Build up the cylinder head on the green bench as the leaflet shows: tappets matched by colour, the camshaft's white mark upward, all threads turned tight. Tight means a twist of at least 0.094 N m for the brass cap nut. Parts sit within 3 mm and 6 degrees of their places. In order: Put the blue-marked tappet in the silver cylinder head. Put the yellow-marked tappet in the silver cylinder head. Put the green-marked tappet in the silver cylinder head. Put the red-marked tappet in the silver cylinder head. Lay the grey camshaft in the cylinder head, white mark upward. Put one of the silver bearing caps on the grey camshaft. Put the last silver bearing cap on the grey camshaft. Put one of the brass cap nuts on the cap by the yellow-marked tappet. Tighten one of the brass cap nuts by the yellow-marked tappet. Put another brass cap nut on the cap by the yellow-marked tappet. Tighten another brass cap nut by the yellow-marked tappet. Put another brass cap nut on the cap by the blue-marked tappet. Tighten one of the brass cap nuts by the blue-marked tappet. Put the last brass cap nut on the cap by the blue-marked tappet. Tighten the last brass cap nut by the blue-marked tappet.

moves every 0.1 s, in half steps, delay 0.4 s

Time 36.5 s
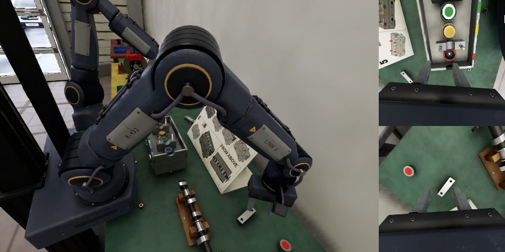C536 R565630316499600500403499524049e503523311 L474608438500600500401500486046e414500431

R535540476501496498500 L488494606500516500500
R513530492 L486494605500516500500
R503512499 L486494605503514499500
L486494605503514499500
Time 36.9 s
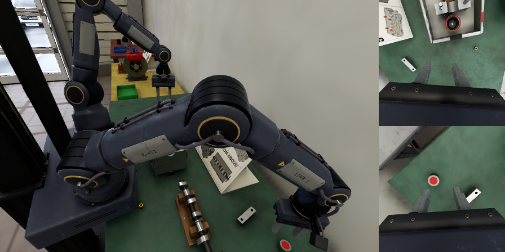C536 R581640306499600500402499519049e515539308 L472607461500600500400500496046e413502438

L487496603500514500500
L489506585500514500500
L493522553500512500500
L496524524
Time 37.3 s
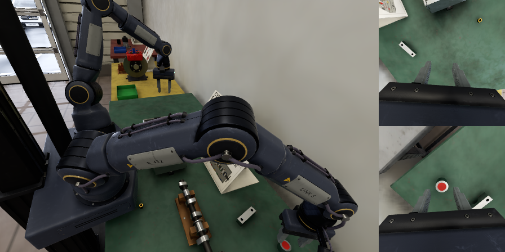C536 R583644305500600501402500518049e517543307 L470606485500600500400500508046e416505445

L497512508
L498502499503500499500
hold
L498498499
